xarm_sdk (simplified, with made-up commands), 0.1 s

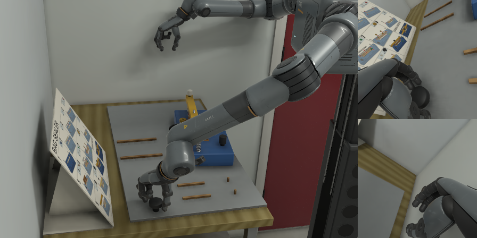R 560 -401 282, 0 0 -100, 100 -1 0, 34, tips 16 22 124, 26 72 125, 6 72 125, -13 40 67. L 597 342 42, 0 1 -100, -71 71 1, 52, tips 16 -12 123, 27 -81 125, 6 -81 124, -13 -40 67. Base. Camera 591 1430 840, -4 -90 -44, -100 3 3
right.set_servo_cartesian([559.7, -401.0, 282.0, -180.0, 0.2, 89.6])
right.set_gripper_position(300)
right.move_thumb(16.4, 21.7, 123.7)
right.move_index(25.8, 72.0, 125.0)
right.move_middle(5.6, 72.2, 124.5)
right.move_ring(-13.1, 40.3, 66.8)
left.set_servo_cartesian([596.7, 342.1, 41.8, 179.6, 0.2, -134.9])
left.set_gripper_position(462)
left.move_thumb(16.3, -12.2, 123.3)
left.move_index(26.6, -80.7, 124.7)
left.move_middle(5.6, -81.0, 124.4)
left.move_ring(-13.1, -40.4, 66.9)
base.move(0.0, 0.0, 0.0)

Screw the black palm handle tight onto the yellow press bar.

right.set_servo_cartesian([559.6, -401.0, 282.0, -180.0, 0.2, 89.6])
right.set_gripper_position(303)
right.move_thumb(16.4, 21.9, 123.7)
right.move_index(25.4, 72.8, 125.0)
right.move_middle(5.6, 72.7, 124.5)
right.move_ring(-13.1, 40.3, 66.9)
left.set_servo_cartesian([596.7, 342.2, 42.0, 179.6, 0.2, -134.9])
left.set_gripper_position(370)
left.move_thumb(17.2, -18.1, 123.3)
left.move_index(26.6, -75.8, 124.7)
left.move_middle(5.6, -76.1, 124.4)
left.move_ring(-13.3, -40.0, 66.6)
